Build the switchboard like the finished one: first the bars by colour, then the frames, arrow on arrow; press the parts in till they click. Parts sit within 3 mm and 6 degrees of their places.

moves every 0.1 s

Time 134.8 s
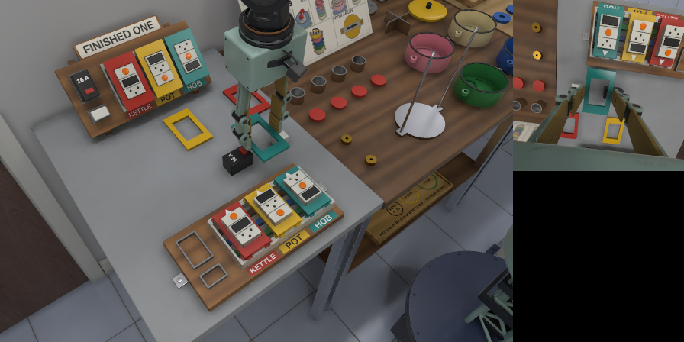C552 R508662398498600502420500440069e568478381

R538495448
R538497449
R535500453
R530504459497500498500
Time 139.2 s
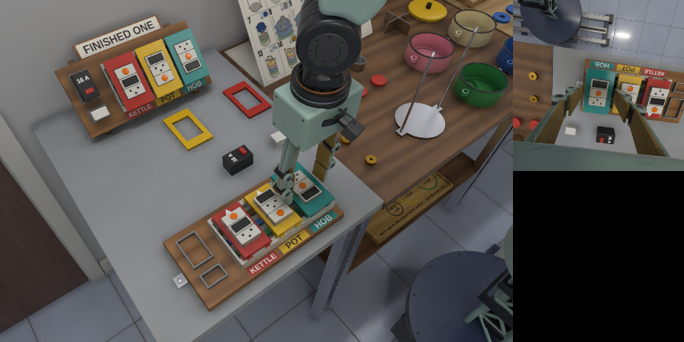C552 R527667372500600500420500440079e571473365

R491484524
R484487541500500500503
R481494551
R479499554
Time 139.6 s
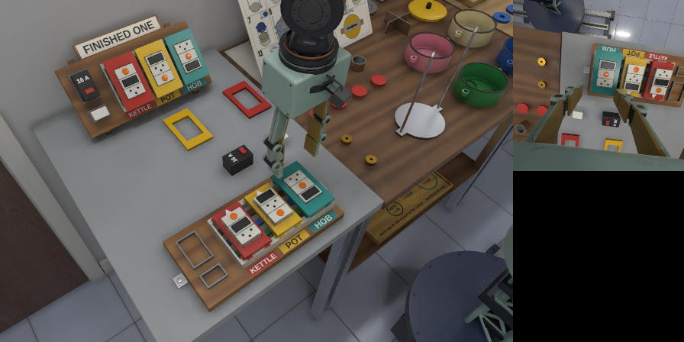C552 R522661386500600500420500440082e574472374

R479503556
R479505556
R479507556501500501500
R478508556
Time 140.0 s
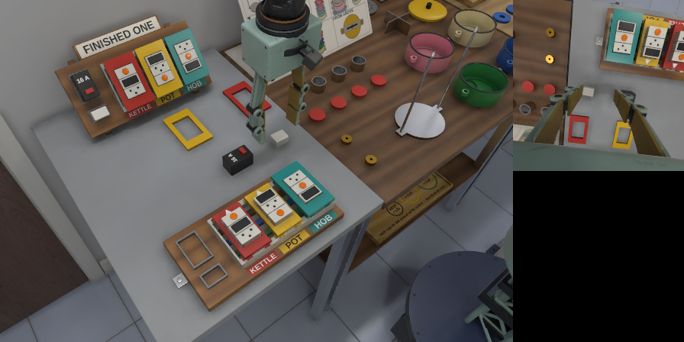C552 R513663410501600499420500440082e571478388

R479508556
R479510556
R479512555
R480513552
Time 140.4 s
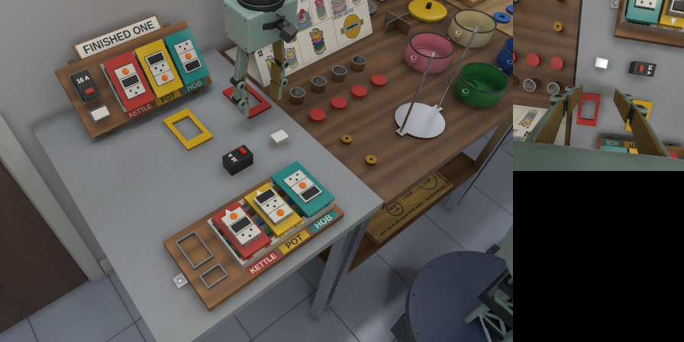C552 R505667433501600498420500440082e568488403

R482515545
R487516536
R492515521
R496512509
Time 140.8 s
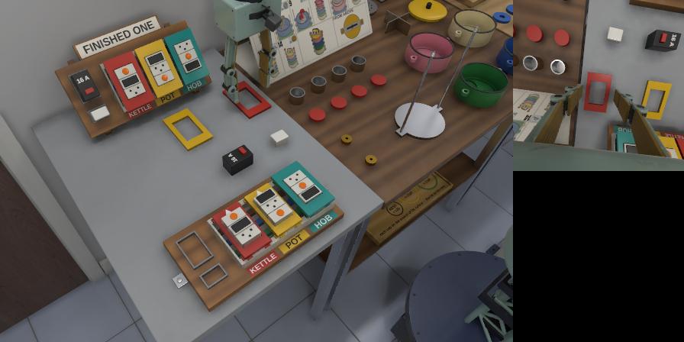C552 R500672448501600498420500440082e564497412

R498507502
hold
hold
hold
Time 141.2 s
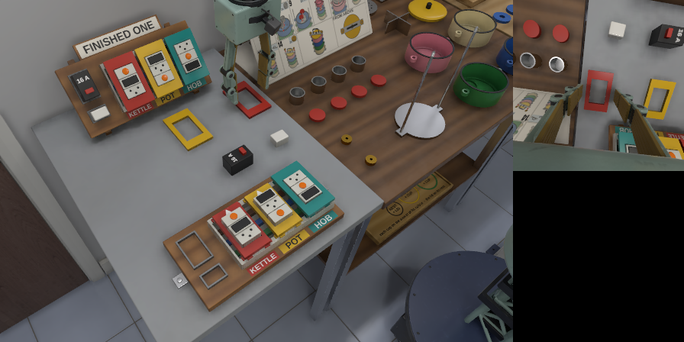C552 R499674449500600500420500440082e564498412

R500507499
R500514499
R500516500
R500512500
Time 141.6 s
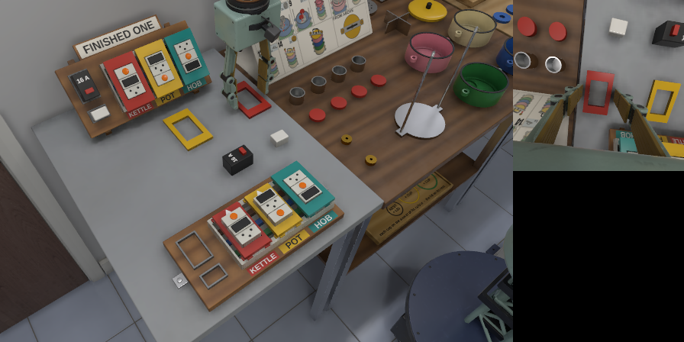C552 R499679449500600500420500440082e562501413

R501506500
R500504500500501500460
R500500500500501500460
R500500500500500500460
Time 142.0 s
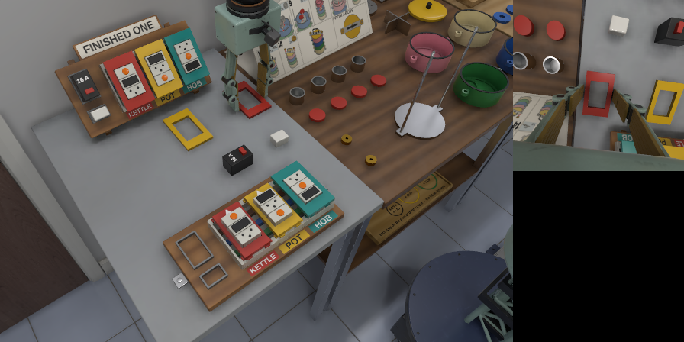C552 R499680449500600500420500440070e561502414

R500500500500500500460
R500500500500500500490
R500500500500500500490
R500498499500500500490
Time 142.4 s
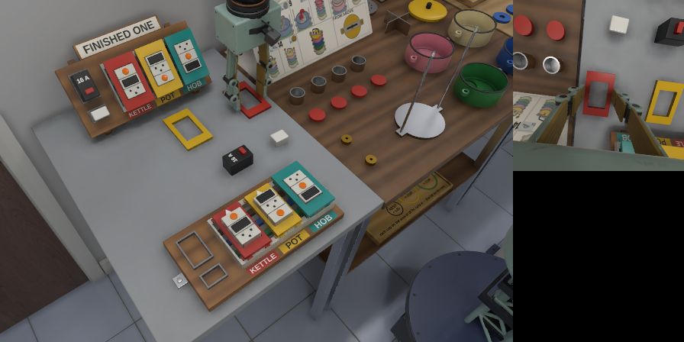C552 R499680449500600500420500440069e561502414

R500490496
R500481490
R500475473
R500475456
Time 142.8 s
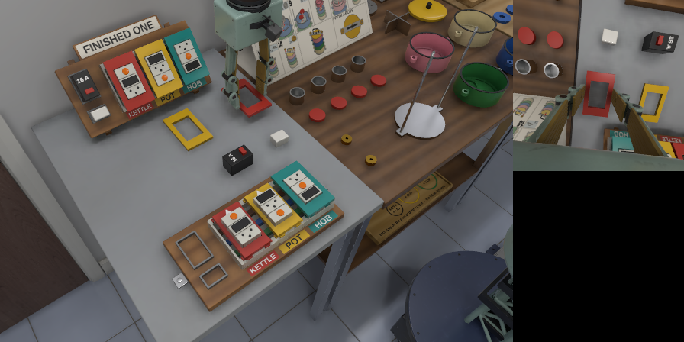C552 R499673441499600500420499441069e564496409

R500478444
R500483441
R499487440
R500489439
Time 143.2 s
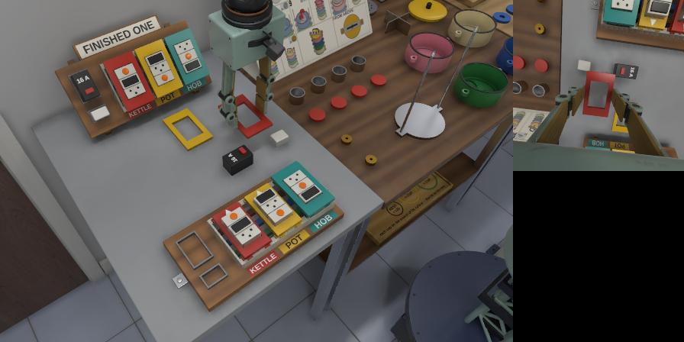C552 R499666416499600502420500440069e564486393

R500490439
R500492439
R499493439
R499493439
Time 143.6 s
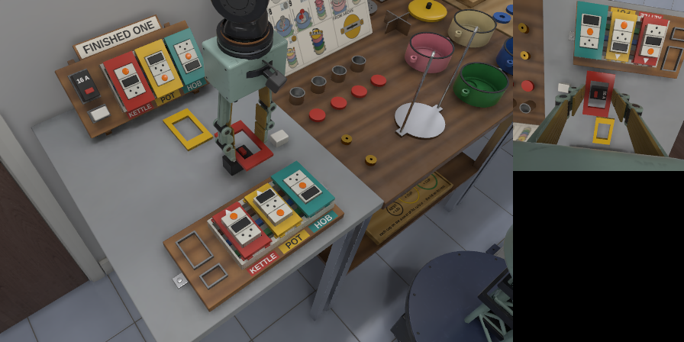C552 R498662391499600502420501440069e564481376

R500495438
R500496438
R500498438
R500500440
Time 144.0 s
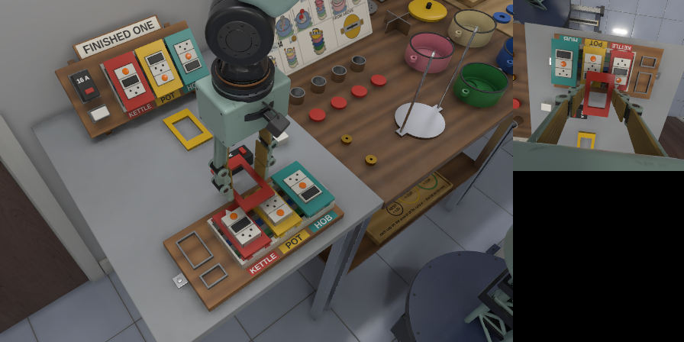C552 R498660365500600502420501440069e564478360

R499503445498499500500
R499505453
R499508469
R499510484
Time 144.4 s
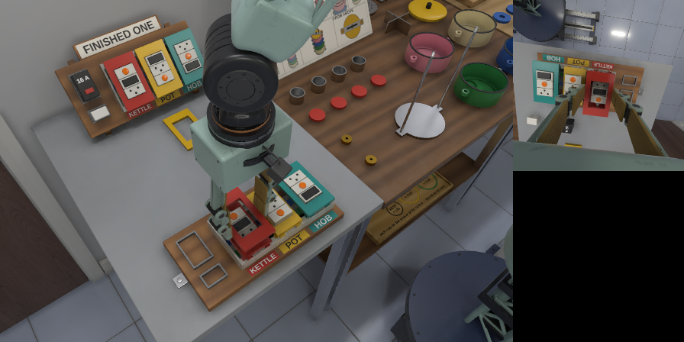C552 R498663348500600502420501440069e563479348

R499508495
hold
hold
hold
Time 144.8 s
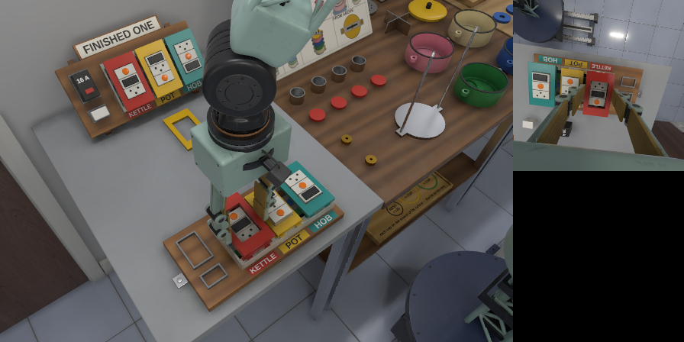C552 R498664348500600500420500440069e562480348

hold
R500502500
R500504500
R500505500
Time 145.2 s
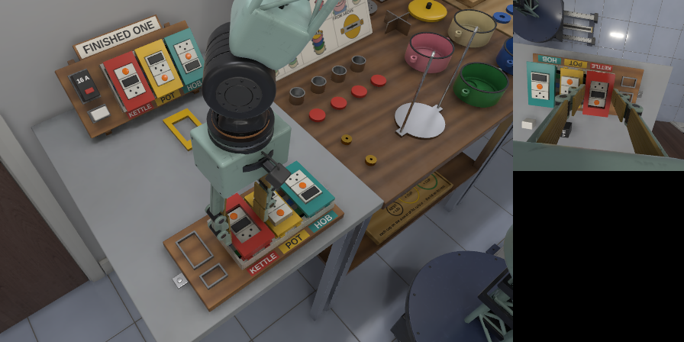C552 R498665348500600500420500440069e561481348

R500504500
R500504500
R500505500
hold
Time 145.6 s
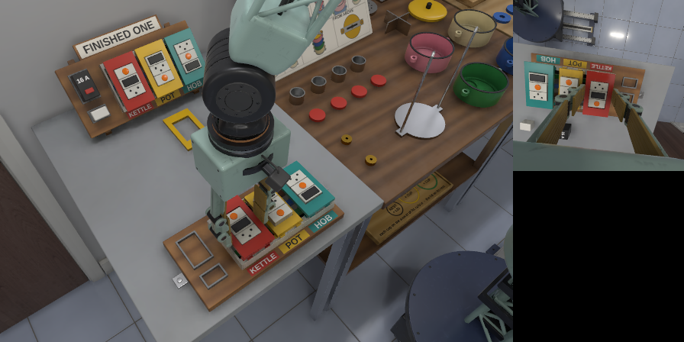C552 R498667348500600500420500440069e560482348

hold
hold
hold
R500506500
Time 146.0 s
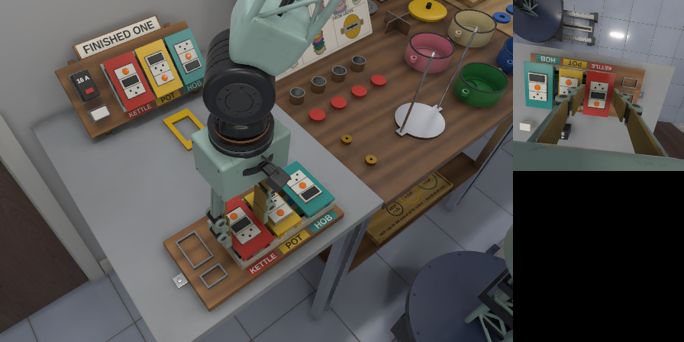C552 R498667348500600500420500440069e560482348

R500511500
R500513500
R500515500
R500516500
R500515500
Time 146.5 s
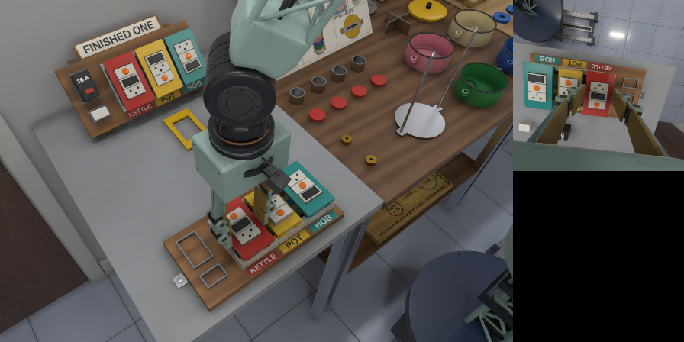C552 R498668348500600500420500440069e559483348

R500510500
R500504500
R500503500
hold
hold
R500500500
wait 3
R500500500500500500510
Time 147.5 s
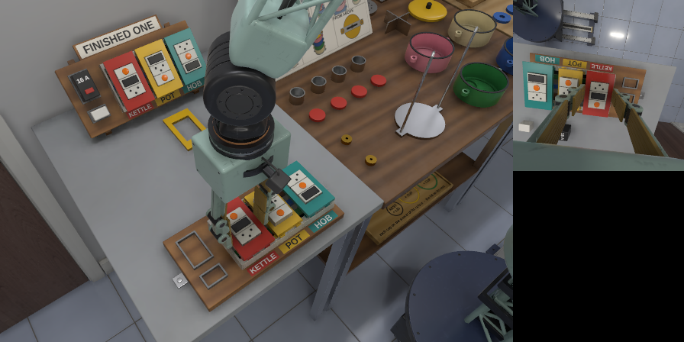C552 R498668348500600500420500440069e560482348

hold
hold
hold
R500498500
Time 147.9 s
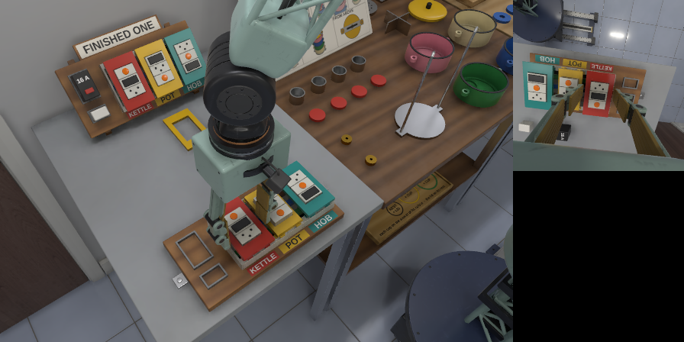C552 R498668348500600500420500440079e559482348

R500491500
R498484504
R493478514
R487480527
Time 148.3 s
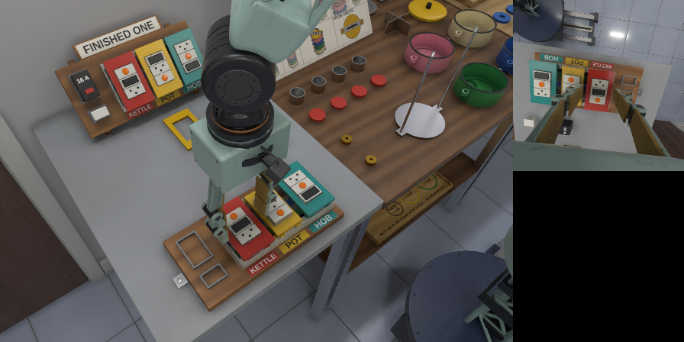C552 R497662350499600500420500440079e563479349

R479488543
R475498553500501499503
R472505559
R473506558501500500500
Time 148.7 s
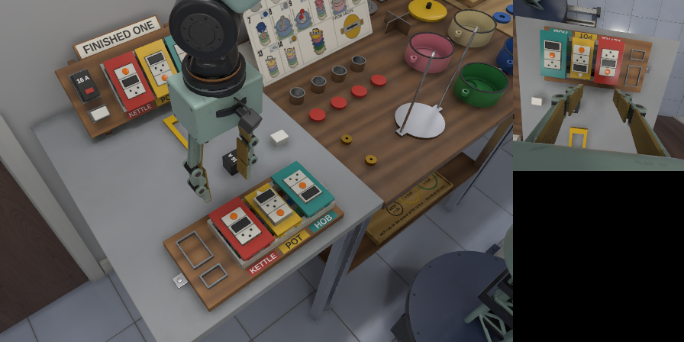C552 R487659370501600499420500440080e560483362

R473508558
R473509558
R473510558
R473512558
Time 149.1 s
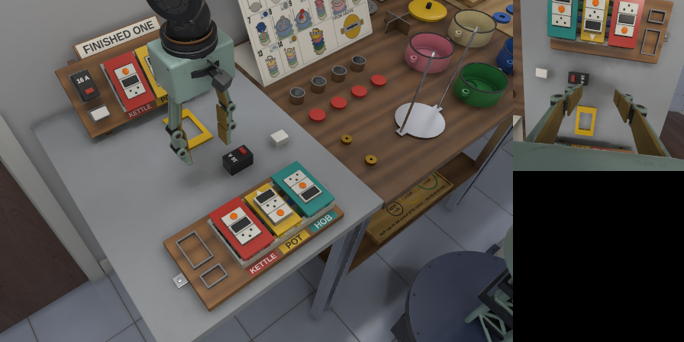C552 R476663395502600499420500440082e554492377

R472514557
R474516555
R477517549
R482517539
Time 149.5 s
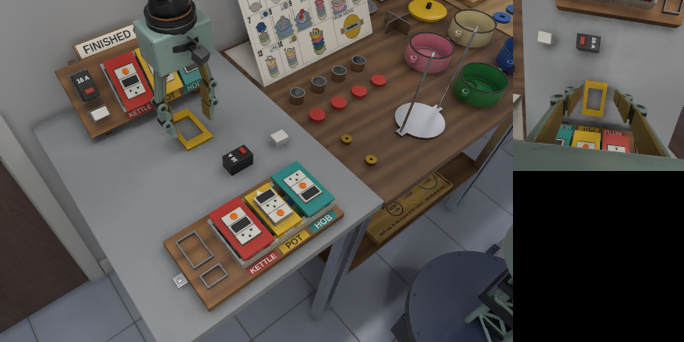C552 R466668417502600499420501440082e548505391

R488517524
R494514511
hold
hold
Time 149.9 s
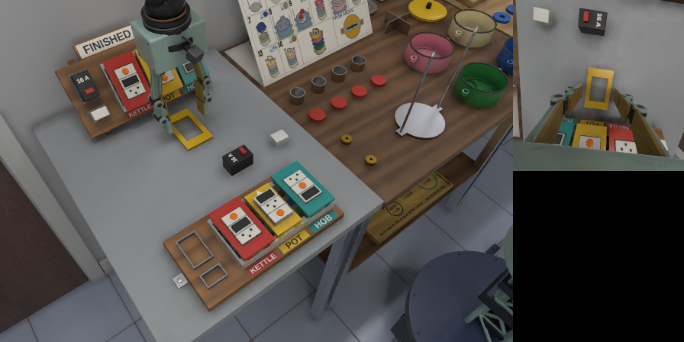C552 R463674424501600499420500440082e546512395

hold
hold
hold
R500501499
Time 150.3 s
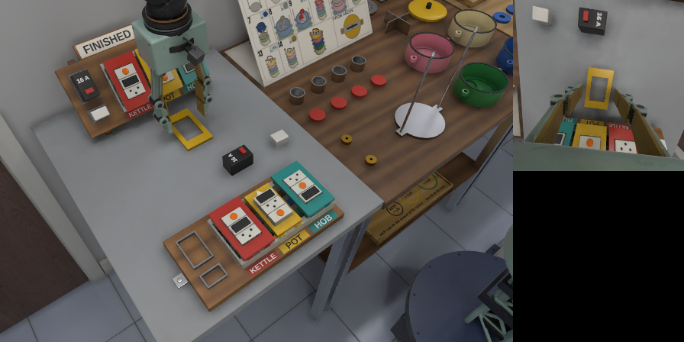C552 R463673424500600500420500440082e546511394

hold
R500501500
hold
hold
R500507500
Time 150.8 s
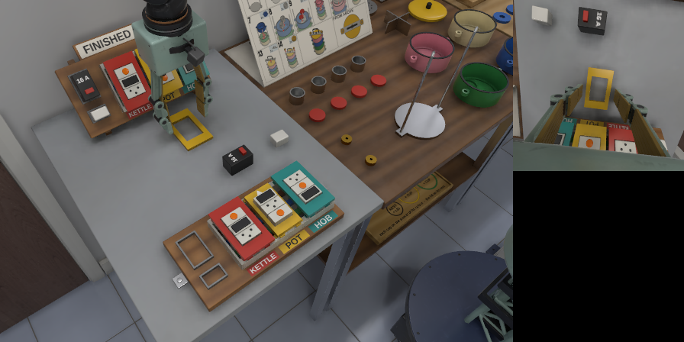C552 R463674424500600500420500440082e546511394

R500514500499500500500
R500517500
R500512500
R500506500
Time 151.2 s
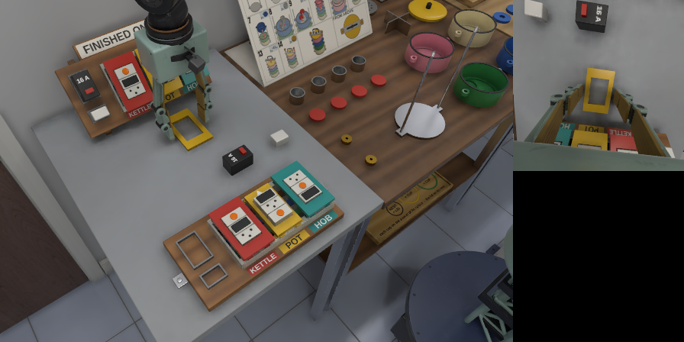C552 R463679424500600499420500440082e544515395

R500503500500500501460
R501501500500500501460
R501500500500500500460
R500500501500500500460
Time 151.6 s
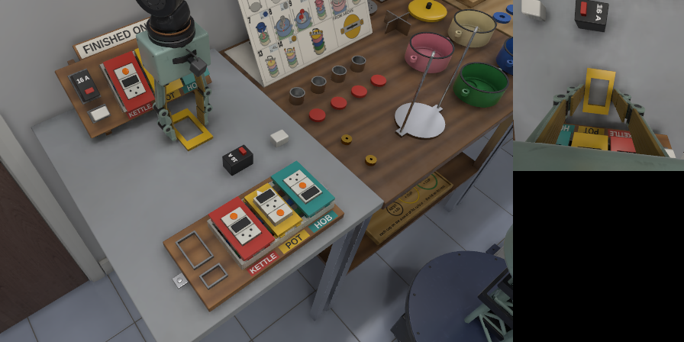C552 R463680424500600499420499440070e544515395

R499500500500500500460
R500500500500500500490
R500498499500500500490
R503489497500500500490
